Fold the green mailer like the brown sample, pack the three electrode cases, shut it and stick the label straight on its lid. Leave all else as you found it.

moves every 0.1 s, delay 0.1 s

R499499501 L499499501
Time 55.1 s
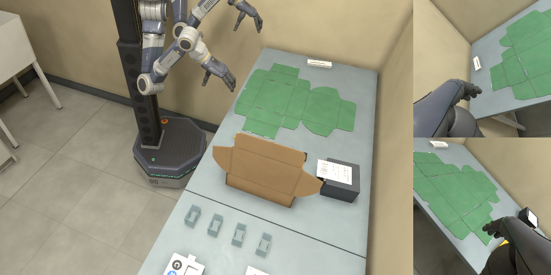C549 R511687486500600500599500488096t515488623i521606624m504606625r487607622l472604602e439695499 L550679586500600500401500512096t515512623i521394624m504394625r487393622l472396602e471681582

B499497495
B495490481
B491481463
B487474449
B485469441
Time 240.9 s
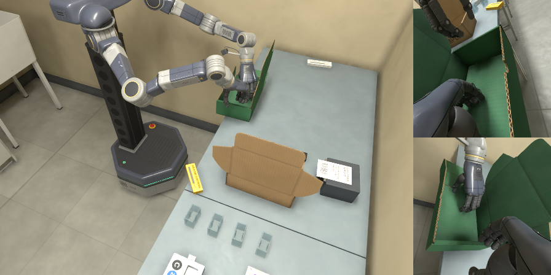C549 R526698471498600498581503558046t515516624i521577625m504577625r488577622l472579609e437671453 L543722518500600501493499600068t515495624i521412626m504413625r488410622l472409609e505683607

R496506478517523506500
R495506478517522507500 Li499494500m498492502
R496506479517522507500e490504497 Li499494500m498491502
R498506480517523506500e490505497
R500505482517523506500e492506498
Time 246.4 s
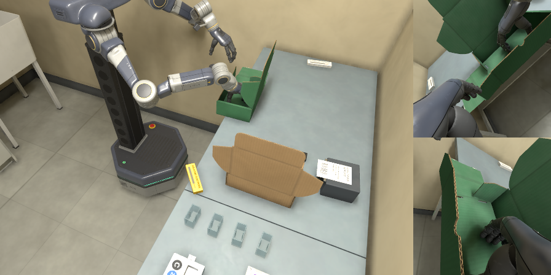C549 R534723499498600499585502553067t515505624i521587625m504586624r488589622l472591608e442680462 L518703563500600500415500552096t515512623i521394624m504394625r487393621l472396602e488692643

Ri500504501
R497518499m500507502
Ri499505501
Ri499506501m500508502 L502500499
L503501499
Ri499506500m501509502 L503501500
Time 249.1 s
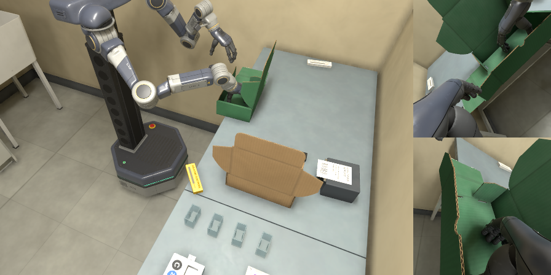C549 R534723499499600499585501553072t515504624i520595625m505587624r488589622l472591608e441681462 L518703563500600500415499552096t515512623i521394624m504394625r487393621l472396602e477712621

Ri501494501m499518503
Ri501493501
Ri501492501
Ri501491501m498519503
Ri501490501
Ri501489501m498520502
Ri501489501 L503509498
Rm498521502 L506523495
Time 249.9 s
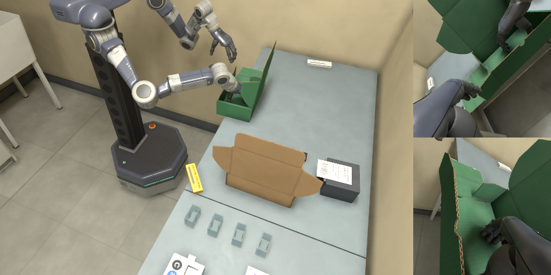C549 R534723499500600499585501553070t515504624i521593625m504586625r488589622l472591608e441681462 L519703563500600500415500552096t515512623i521394624m504394625r487393621l472396602e476712620

Ri500489500 L514529493500501500500
Ri500488500m497522501 L523523490500503500500
L529514488500506500500
Rm498522501 L533507484500509500500
Ri501490501 L529503478499511500500
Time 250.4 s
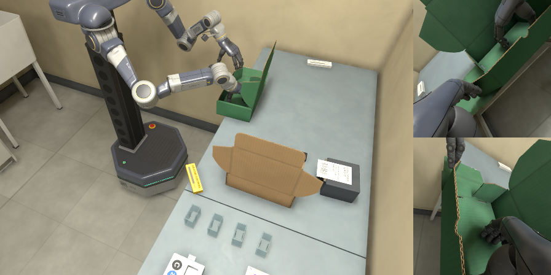C549 R534723499499600499585501553068t515504624i521589625m504587625r488589622l472591608e441681462 L529714558500600501419499558096t515512623i521394624m504395626r487393621l472396602e473714620

Rm498522501 L520502470499514500500m500499500
Ri500492501 L508501466500517500500
L495501466500520500500
Rm499518500 L483500472499517500500i501497499
Ri500493500m499515500 L472498481499509500500
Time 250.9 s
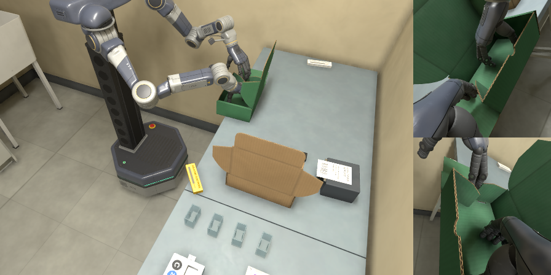C549 R535723499500600499585501553071t515504624i521587626m503594625r488589622l472591608e441681462 L534714541499600501441499580096t515512623i521395624m504394626r487393621l472396602e484707616

Ri500494500m500513501 L474498490
Rm500510501 L488499497500501500500
Ri500495500m500507501 L500489500
Ri499495500m500504502 L506468501500500500500i500501500
Rm500502502 L503466511497494497500
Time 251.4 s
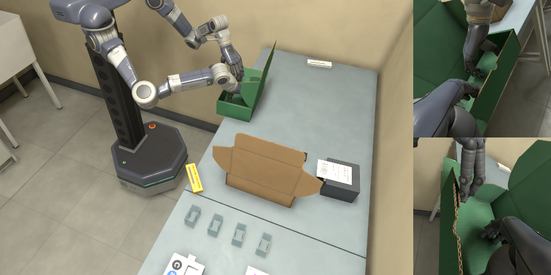C549 R535723499500600499585500553074t515504624i522587625m503599625r488589622l472591608e441681462 L526710538500600500445500583096t515512623i521393624m504394626r487393621l472396602e484707614

Ri499496500m500501502 L494486527492485493500
Ri499497500m500499502 L488502542489481490500
Ri499498501m501498503 L486506550489481490500
Ri499499501m501496503 L491509548490483490500e420531509
Rm501494503 L498513540492486491500
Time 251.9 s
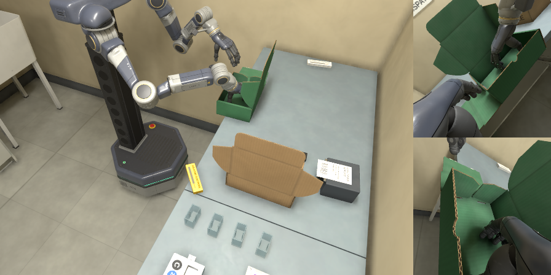C549 R535723499500600499585500553072t515504624i521586626m503598625r488589622l472591608e441681462 L522704556518597486425522563096t515512623i521394624m504394626r487393621l472396602e467717619

Ri499500500m502493502 L502516534493489491500
Ri499501500m502491502 L505526528494492492500
Ri499502500m502490502 L507536525495494493500
Ri498503500m502488501 L507544522496495493500
Rm502487501 L507549519496495492500
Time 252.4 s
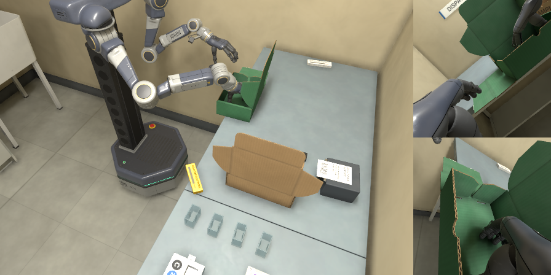C549 R535723499501600499585500553072t515504624i521586626m503597626r488589622l472591608e441681462 L524718573536591478421542545096t515512623i521394624m504394626r487393621l472396602e423721602

Ri498504500m502485501 L509551514496495491500
Ri498505500m502484501 L512551508495496490500
Ri498506499m503483500 L510538505496497492500
Rm503481500 L506517503
Ri499507499m502481500
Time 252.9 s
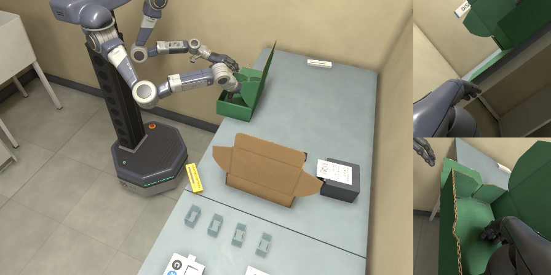C549 R535723500500600499584500554071t515504624i521585625m504595625r488589622l472591608e441681462 L529741579551582475426557535096t515512623i521394624m504394626r487393621l472396602e409716594

Ri499508500m502482500
Ri499508500
L500500499
Ri500507500m500490501
Rm499494501
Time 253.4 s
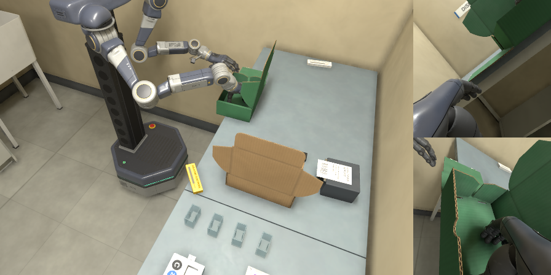C549 R535723499500600499584501554067t515504624i520589625m506583625r488589622l472591608e441681462 L529741579551582475426557536096t515512623i521394624m504394626r487393621l472396602e409716594

Ri501506500m499495501
Rm499497501
Rm499498501
Ri502506500m498499502
Ri502506500m498500502
Rm498501502
Ri503506500m497502502
Rm497503502 L505505498
Rm497504502 L511512496
Ri503505500m497505502 L516514494
Ri503504500m498506502 L519512493
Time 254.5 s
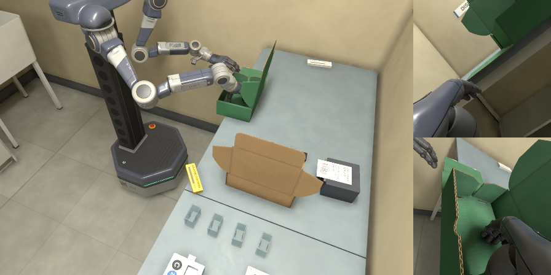C549 R534723499500600499585501553068t515504624i520591625m504585625r488589622l472591608e441681462 L530743578551582475426557536096t515512623i521394624m504394626r487393621l472396602e411717595

Rm498506502 L520508492
Rm498507502 L521504491
Ri502503500 L517492493499500498500
Rm499506502 L510475496497499494500
Ri501502499m500505502 L504465498495499491500
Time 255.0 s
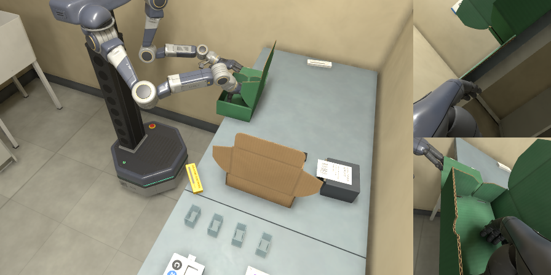C549 R535723499500600499585501553070t515504624i522591626m502589625r488589622l472591608e441681462 L541745574552581474427558536096t515512623i521394624m504394626r487393621l472396602e420720601

L502463498495500490500
Rm501503502 L502463496496500492500
L500462492498500495500m500499499e500499497
Ri500502501m502502503 L496464486
Ri500502501 L493468481500500501500
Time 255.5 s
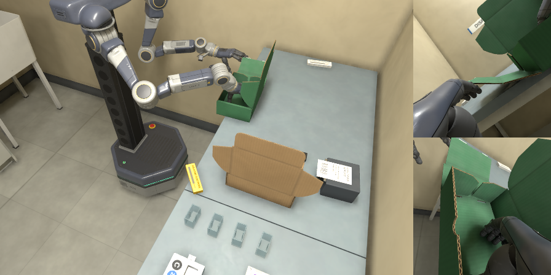C549 R535723499500600499585501553071t515504624i522590625m503591624r488589622l472591608e441681462 L542724572564571470436571531096t515512623i521394624m504394625r487393621l472396602e418720600

Ri500501501 L490471476501500502500
Ri499501500m502501503 L489474473501500503500
L489478472502500505500
L491481474503499506500
Rm502500503 L492485476503500506500i501500500
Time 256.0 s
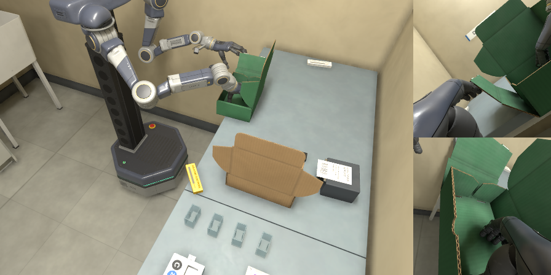C549 R535723499500600499585501553071t515504624i522590625m503591625r488589622l472591608e441681462 L536708558560574471433567532096t515512623i521394624m504393625r487393621l472396602e421721600

Ri498501500 L494493481504502507500i501501500
Rm502500503 L498496486504502507500i500502500e570499557
L501495489503501507500i500503501
Ri499500500 L501492487502501507500i500504501
Rm502501503 L500493487503502507500i500504501
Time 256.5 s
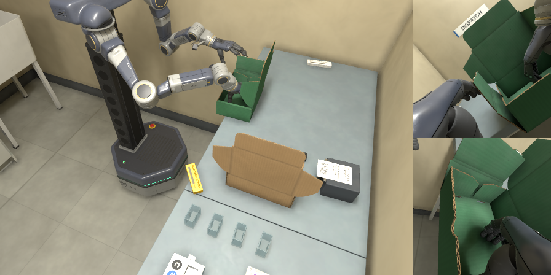C549 R535723499500600499585501553070t515504624i521590625m504590625r488589622l472591608e441681462 L533703549550583476426556537096t515512623i521397624m504393625r487393621l472396602e450721622

L499494485504504508500i500504501e545485500
L498494481507509511500i500504501e552478497
L499496479509515513500
Ri500499500 L503501480509518512500i501503501
Ri501499500 L506507482509519511500
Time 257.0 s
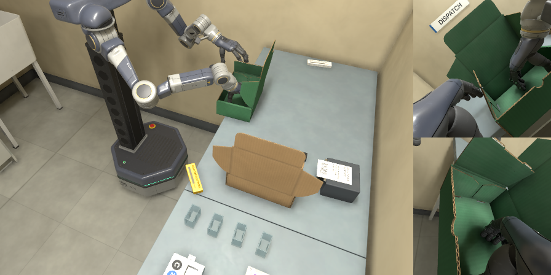C549 R535723499500600498585501553070t515504624i520590625m504589625r488589622l472591608e441681462 L532700540531593480423537552096t515512623i520404626m504393625r488393621l472396602e478710624

L511513484509520510500i502501501
L515517487509520508500t500491501i501502500m500506500r500506500l500503502
L517516492508521506500i501499499r500511500
Rm500502503 L518513494507522505500m500506500r500505500l500503502
Ri501499500 L519512495506522504500i500496499m500506501r500505500l500503502
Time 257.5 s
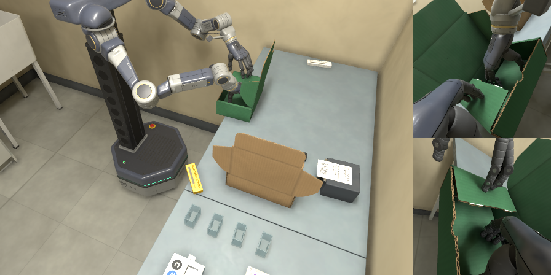C549 R535723499500600499585500553070t515504624i521590625m505589625r488589622l472591608e441681462 L537706534508599489445514582087t515505624i521408627m504398625r488399621l472398604e493698622

Ri501498500 L516512495506522503500t500490501i500501500m500503501r500506500l500507503
L512510497505522502500t501475501i499511501m500507501r500507500l500507503
L509510500505522501500t501471499i499514500m500507500r500506500
L507510502505522501500t502464494i499520499m500512500r500506501l500504502
L505509503504522501500t502467489i500522496m500517498r500511501l500509502
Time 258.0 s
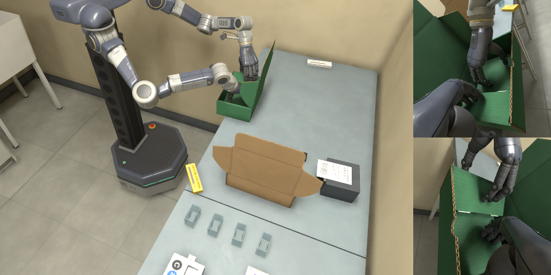C549 R535723499500600499585500553070t515504624i521589625m504589625r488589622l472591608e441681462 L545710532501600497484503599056t516482625i520415627m504406625r488406621l472406607e501688617

Ri500499500m500503503 L503509504504523500500t499518501i501499499m500510500l500505501
L502507503504520500500t498528502i501494499m500505500
L501505502503511500500t497532503i501490500l500501500
L500503501t499511500i500495500m500501500
Lt500499500i500499500
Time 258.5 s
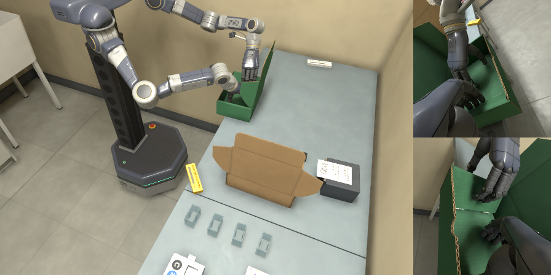C549 R535723499500600499585500553070t515504624i521590625m504589625r488589622l472591608e441681462 L546713533500600503520497598058t515491624i521417625m504418625r488417622l472413609e505682611

Ri499498501 Li500502500
Rm500503503 L501503501501500500500t500493500i500506500m500501500l500506500
L501506499502502500500t500487500i500513500m500501500l500512500
Rm500503503 L501508498503503500500t500488500i500512500m500500501l500511500
L501509497504503499500t501497500i500501500m500502500l500501500
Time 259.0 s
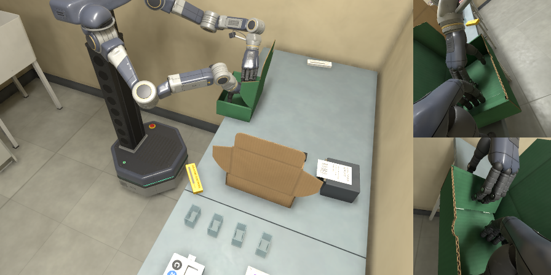C549 R535723499500600499585501553070t515504624i521590626m504590625r488589622l472591608e441681462 L546714533501600504522496598051t515486624i521421625m504417625r488417622l472421609e505681610

Ri500498500 L501510497504504499500t501500500i500498500
L501510497503504499500t500496499i500502500m500507499l500499500e502495495
L501509497502503499500t500495499l500503500
L501508497503503499500m500504500l500504500
L501508497503504499500t500497500i500504500m500503500l500504500
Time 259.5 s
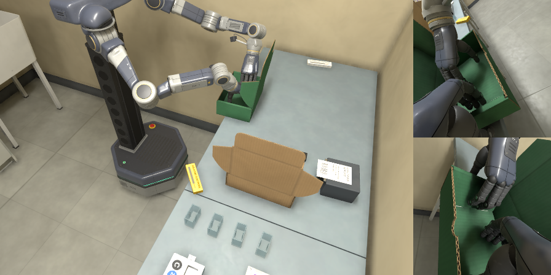C549 R535723499500600499585500553070t515504624i521589626m504589625r488589622l472591608e441681462 L546718531502600509528491596038t515477624i521425625m504423625r488417622l472424609e507679607

L501508496503504499500i500504500
L501507498501503500500t500497500m500502500l500502500
Rm501504503 L502505501495501502500t500497500i500504500m500503500r500501500l500503500
Ri500498500 L503503504489500504500
L503503505487500505500t500495499i500504499m500503500l500503500
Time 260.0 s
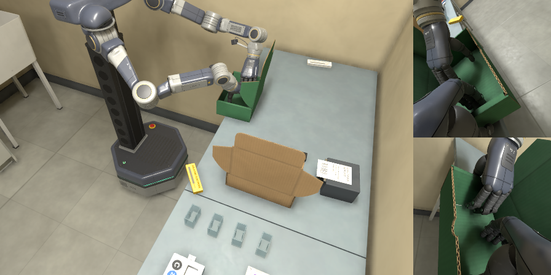C549 R535723499500600499585500553070t515504624i521589626m504589625r488589622l472591608e441681462 L547721530503600509533490594031t516474624i521429625m504427625r488417622l472429609e507679604

L503503505487500505500t500494499i499507499m500503500r500501499
L503502506487500505500t500494499m500504500r500502499
L504502506488500505500t500494499i499508499m500504499l501502500
L504501506489499505500t501493498i500509498m500505498r500502500
L504501506490499504500t501493498i500511497m500506498
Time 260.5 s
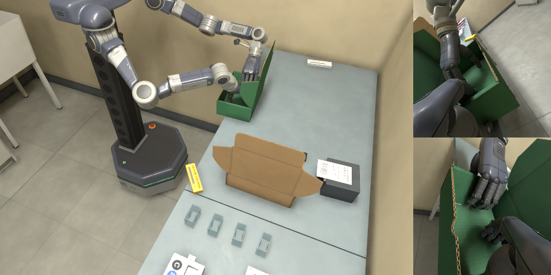C549 R535723499500600499585500553070t515504624i521589625m504590625r488589622l472591608e441681462 L547722532493598483534518592025t515469623i521429626m504428625r488419621l472430610e503687609

L504501506491499503500t501492498i500512497m500507498l500503499
Lr500502500
L503500504505499498500t501492498i499512497
L502501502513500495500t501491498i499512497m500507498r500502500
L501504500516500494500t501491498i499513497r500502500
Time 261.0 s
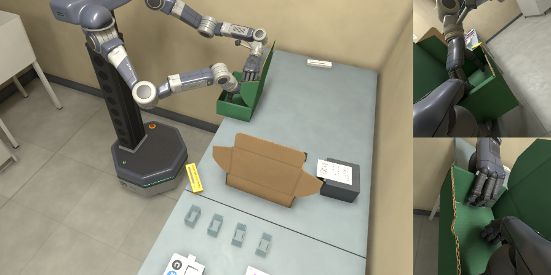C549 R535723499500600499585500553070t515504624i521589625m504590625r488589622l472591608e441681462 L547722532492597477533524591021t516466622i521431625m504430625r488422621l472430609e502688610

Ri500498499m500503503 L501507500517499494500t501489497i500514496m500507498r500502500l500503500e508486495
L501510501518499493500t501488496r500502500l500503500
Ri500498500 L502512502517499494500t501485495r500503500l500501500
Ri500501500 Lt502483494i499513497l500501500
Ri500502501m500501503 L503512505505499499500t502481493r500503500
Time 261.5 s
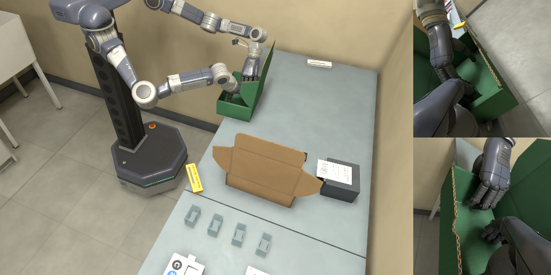C549 R535723499500600499585500553070t515504624i521587625m504591625r488589622l472591608e441681462 L547722531502600506534494594020t516468623i521433624m504432623r488425621l472434609e506680606

Lt502480492i499513497r500503500
Lt502479492m501505500r500503500l500501500
Rm501500503 L504511505503500500500t501486495i500509498m500504500r500501500
Ri500502500 L502508503504500500500t500497499i500502500m500501500r500499500
Rm501499503 L501504500504499499500t500501500i500499500m500499500r500497500l500498500
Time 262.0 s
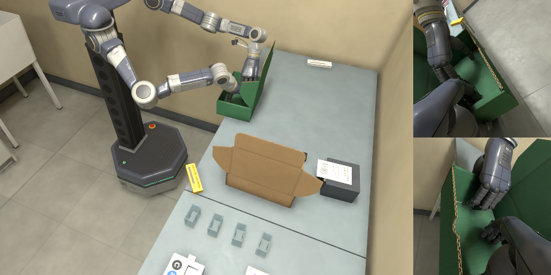C549 R535723499500600499585500553070t515504624i521588626m504591625r488589622l472591608e441681462 L547722531503600508534492594020t515468623i521434624m504433623r488429621l472435609e506680605

Ri500503500 L500501498504500499500t500502500i500498500m500498500r500497500l500497500
L500498497502500500500t501492498i500501500m500499501r500506500l500498500
L501498499496500502500t502475492i500510498m500504500r500508500
Ri500505500 L502499502490500504500t504462483i499518495m500509498
L502500504487500505500t504462481i499519494m501510497r500505499
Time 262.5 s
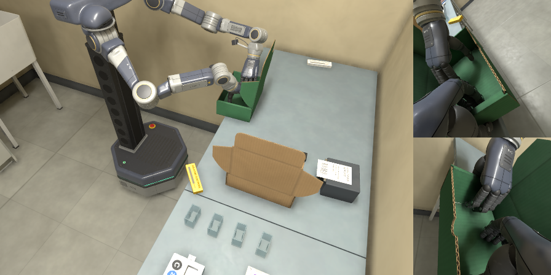C549 R535723499500600499585500553069t515504624i521588626m504589625r488589622l472591608e441681462 L547722531502600507534493594021t516468624i521433624m504431624r488432622l472433609e506680605

L502501503487500505500t504464482i499519494m501510497r500506498l500501500
Ri501505499 L501499500486500505500t504469484i500518493m500509497r500506498l500502500
L500498498486500505500t504473486m500506498r500503500l500503500
L500498499488500504500t504473486i500516494m500507498r500502500l500503500
Ri500498500m501503503 L500498500489500504500t504472485r500503500l500502500
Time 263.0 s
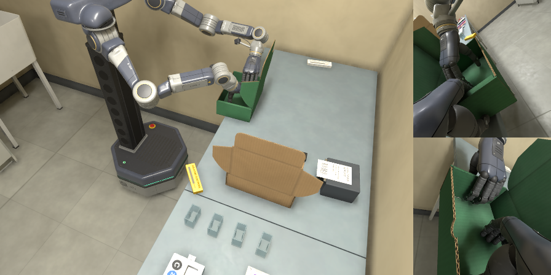C549 R535723499500600498585501553071t515504624i521592625m504588625r488589622l472591608e441681462 L548723533494599485533516593004t516459621i521440623m504439623r488438620l472434609e503686609

Rm500503503 L501499501490499504500m500505498l501502500
Ri499497500m500503503 Lt504470484i498513494m500504498r500503500
L501500500501497500500l501503500
L500502498509497496500r500503499
Ri500498501 L499504497512497495500i500514494r500504499
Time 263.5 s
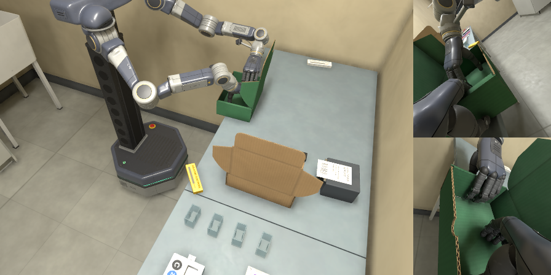C549 R535723499500600498585501553070t515504624i521590625m504589625r488589622l472591608e441681462 L548722533493598483535519592004t516459621i520441624m504440623r488439621l473433609e504685609

L499506496514498495500t503472485i500516493l500502500e505490496
L499509496516499494500r501505498
L499510496515499494500t503473486l500501500
Rm501502503 L500510498509499497500
Ri501497500
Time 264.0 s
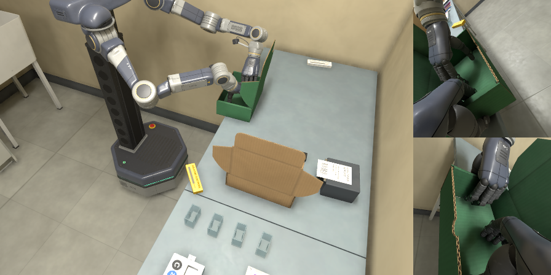C549 R535723499500600498585501553071t515504624i521590626m504590625r488589622l472591608e441681462 L548723533503600507534492594004t515459622i520441623m504440622r488440620l473436609e506680606

Lt504471484i500514494m500504499r500503499l500501500
hold
L501509500t502480491i500509497m500502500r500502500
L501504499499500502500t500495499i500502500m500501500r500501500
Ri500497500 L500501499498500502500t500501500i500499500m500499500r500499500l500498500
L500501499t500502500i500498500m500498500r500498500l500496500
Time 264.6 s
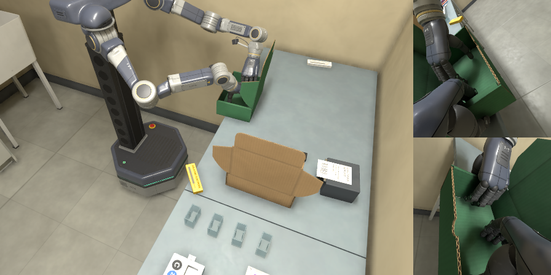C549 R535723499500600498585501553070t515504624i521590625m504590625r488589622l472591608e441681462 L548722533503600508534491594005t515460622i520441623m504440623r488439621l473437609e506680606

L501501499498500497500t500502499i500497500m500496500r500496500l500495500
L503499498494500488500t500503499i500496500m500496500r500496500l500495500
L505497497491501481500i500498500m500498500r500497500
Rm501504504 L506496496490501478500i500501500m500501500
L506497496490501477500i500503500e486519523
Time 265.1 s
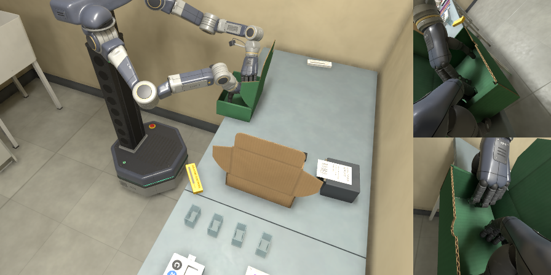C549 R535723499500600499585501553069t515504624i521589625m504589625r488589622l472591608e441681462 L550722532519598500533494594014t515465622i520437623m504435623r488435621l473430609e504685612

L506497496490502477500e484519521
Ri499499501 L506498496490502477500e482521518
Ri500501500m500504503 L507498496490501477500t500499501
Ri500502500 L506498496489501480500t499507503i501498502m500500503r500503501l499504500
L503500497488501491500
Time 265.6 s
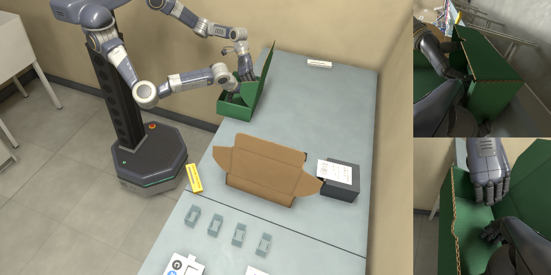C549 R535723499500600499585501553069t515504624i521587626m504589626r488589622l472591608e441681462 L555719529559578482533496594013t516466622i520439623m504437623r488434621l473430609e494697622

Ri500502500 L502501499488500501500i501500502m500501502r500504501l500505500
Ri500502500 L503501502489499504500i500503500m500505500r500505500l500505500
L502501504490500504500i500505500m500505500r500505500l500505500
Ri500503500 L502501504491500504500i500506500m500505500r500506500l500505500
L502502503492500504500i500505500m500505500r500501500l500505500
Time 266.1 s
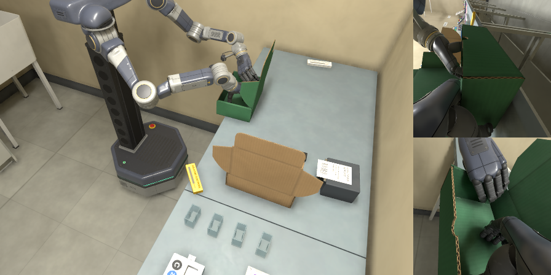C549 R535723499500600499585501553070t515504624i521588626m504590625r488589622l472591608e441681462 L556718529563570466533515593017t515473625i521440625m504441625r488441622l472437609e486704625

L503502503i500506500m500505500l501500500
Li500506500m500501500l501500500
Rm500502503 L503502503502499500500t501490498i499503499m500502499r500503499l500502499
L503503503505499499500t502477493i499509495m501506497r500504498
L503506502508500497500t504465485i498516491m501510495r501506498l500503499
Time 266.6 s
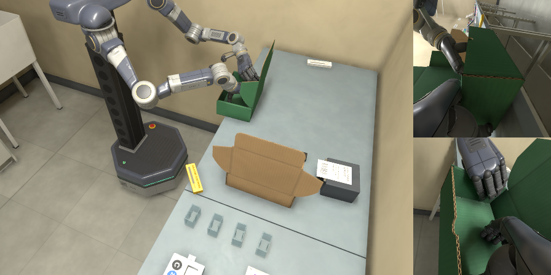C549 R535723499500600499585500553071t515504624i521590626m504591625r488589622l472591608e441681462 L556718529561569462533521592011t515471625i521447626m504443626r487440622l472437610e484705625

Ri500501499 L502508502510500496500t505464481i498520488m501512493r501507497l501503499
Rm500501503 L502512501510499497500t505466482i500521489
L502516501509499498500i501523489m500513494
Ri500499500 L502520502508500499500
L502524502507500500500t506466482i498522490r501504499
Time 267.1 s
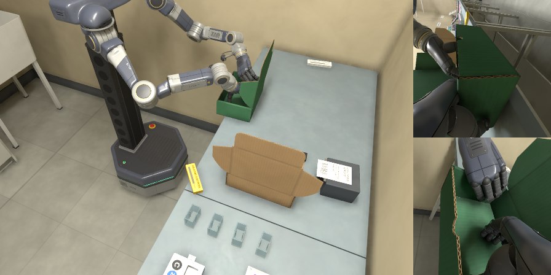C549 R535723499500600498585501553071t515504624i521590625m504591625r488589622l472591608e441681462 L556719529566569472534506594003t514463622i521446625m504444625r487442621l473440608e487703624

Rm501500503 L502527502506499500500e499501500
L503529502
L503528502504500502500
Rm502498502
hold
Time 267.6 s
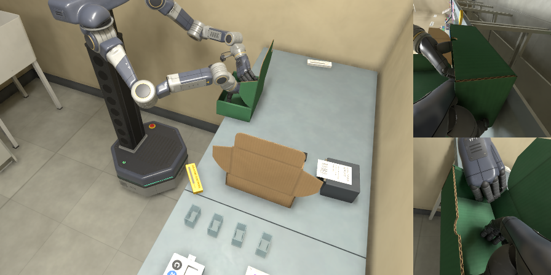C549 R534723499500600498585501553071t515504624i521589625m503592625r488589622l472591608e441681462 L556720529567569475534501594003t512463622i522445626m502444625r488443621l473440608e488701624

Rm502497502
hold
Ri500500501m503496503
L503524501t505477490i498515493m502508496r500503499
Rm503495503 L502513500t501494498i500504498m501502499r500501500
L502503500t500501500i500499500m500499500r500499500l500499500
Rm502495503 L502502500t501502500i501498500m499498500r500497500l500497500
L500500500502500503500t500503500i500497500m499497500r500496500l500496500
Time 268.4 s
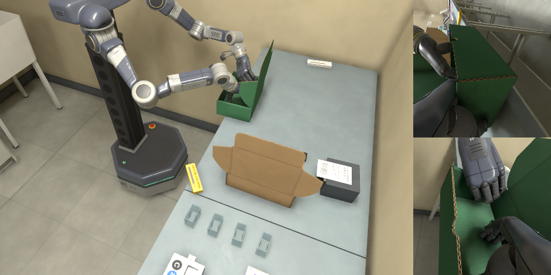C549 R535723499500600499585500553069t515504624i522587626m504590625r488589622l472591608e441681462 L555720529566571477534499594006t511464622i521444626m503443625r488442622l473440608e490701624

Ri499503499 L495492503506499513500t501505500i500494500m499494500r500495500l500494500
Ri499504499 L490485505509499523500t502514501i500484499m500487499r500489500l500487501
L490482505510500527500t503517502i500481499m501484500r500485500l499484501
Ri500501500m501499502 L493482503510500527500t502513502i500487500m501489500l500489500
Ri500499500 L497483501510500527500m502493500r500492500l500495500
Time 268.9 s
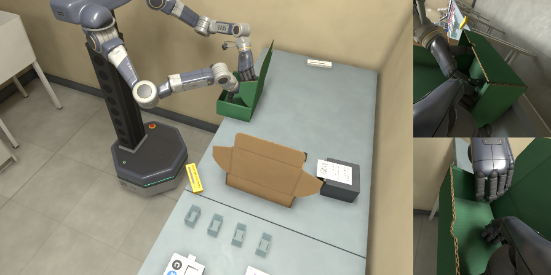C549 R536723499500600499585501553070t515504624i521590625m505588625r488589622l472591608e441681462 L551715531542590486534499594033t513477623i522428625m502429625r488430622l473425609e499691620

L501480501509496524500t501502500
L504471503507487512500e514472491
Ri500498501m501500503 L507467505506479502500e509479505
L510474508505475501500
L512486510502475505500
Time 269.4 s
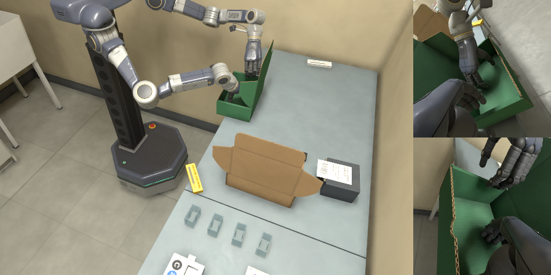C549 R535723499500600499585501553070t515504624i521591625m505588625r488589622l472591608e441681462 L551701534511599503517495599046t515483624i522423626m504423625r488422622l473420609e508675614

Ri501497500m501500503 L512497512498476511500
Ri501496500 L511503514495477515500
L511505517494477516500
Rm500501503 L512505518494477517500
Ri500496500 L511506517494477517500e496506512
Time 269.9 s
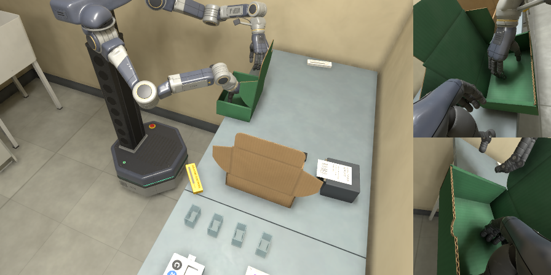C549 R535723499500600499585501553070t515504624i521590625m505588625r488589622l472591608e441681462 L556698541489599499471498596046t515484624i522423626m504423625r488422622l473420609e507676618

L511505517494477516500
Ri500496501 L511505515494478516500
Rm500502503 L511504511494478517500
L510503507494477517500
L512502501495480515500
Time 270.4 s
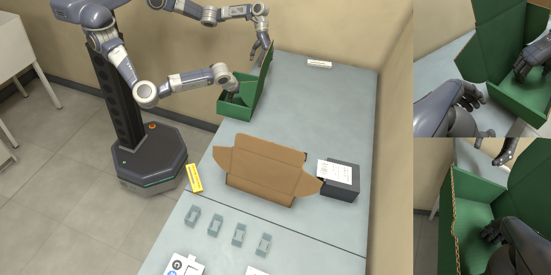C549 R535723499500600499585501553069t515504624i521589626m504588625r488589622l472591608e441681462 L561700549463590475434493575046t515484624i522423626m504423625r488422622l473420609e504680623

Rm500503503 L524500491497487510500
L529498479499493505500
Rm501503503 L517498465
L500499463
L482500482e496509503
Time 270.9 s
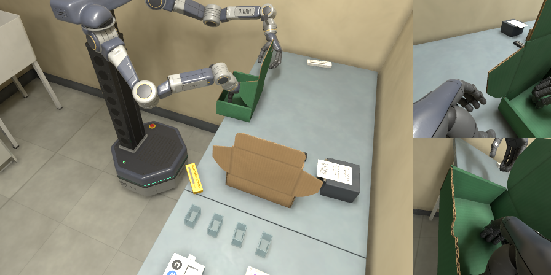C549 R535723499500600499585501553069t515504624i521589626m504588625r488589622l472591608e441681462 L571700541455580461421485559046t515484624i522423626m504422625r488422622l473420609e508675614

Rm500504503 L469500501501500497500e489522524
Ri500497500 L464497506502500491500e486525528
L464493499504501485500
Rm500505503 L469486491507501481500i500507499
Ri500499500 L476482485509499479500i500508499
